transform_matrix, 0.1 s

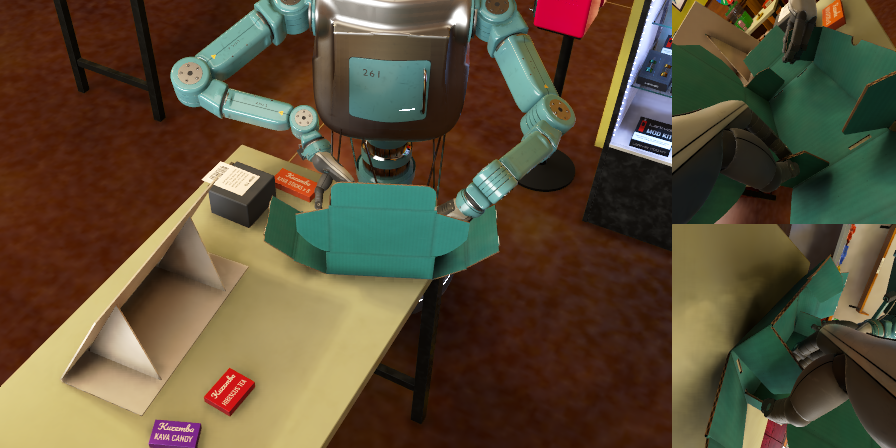R 516 -111 64, 82 -15 -55, 12 99 -9, 31, tips 15 24 124, 21 68 125, 4 71 125. L 595 122 64, 2 0 -100, -13 99 -1, 0, tips 15 -40 123, 17 -51 125, 6 -45 62. Base. Camera 1859 26 1385, -70 -7 -71, -9 100 -1
right matrix: -0.558 0.118 0.822 0.516 -0.006 0.989 -0.146 -0.111 -0.830 -0.086 -0.551 0.064; gripper: 0.031; thumb: 0.015 0.024 0.124; index: 0.021 0.068 0.125; middle: 0.004 0.071 0.125
left matrix: -0.992 -0.128 0.017 0.595 -0.128 0.992 -0.003 0.122 -0.016 -0.005 -1.000 0.064; gripper: 0.000; thumb: 0.015 -0.040 0.123; index: 0.017 -0.051 0.125; middle: 0.006 -0.045 0.062
base: 0.000 0.000 0.000

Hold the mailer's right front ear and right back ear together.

right matrix: -0.557 0.118 0.822 0.523 -0.006 0.989 -0.146 -0.112 -0.830 -0.086 -0.551 0.055; gripper: 0.027; thumb: 0.015 0.026 0.124; index: 0.021 0.067 0.125; middle: 0.004 0.068 0.125
left matrix: -0.992 -0.128 0.009 0.594 -0.128 0.992 0.001 0.123 -0.009 0.000 -1.000 0.060; thumb: 0.025 -0.067 0.109; index: 0.023 -0.022 0.108; middle: 0.006 -0.046 0.062
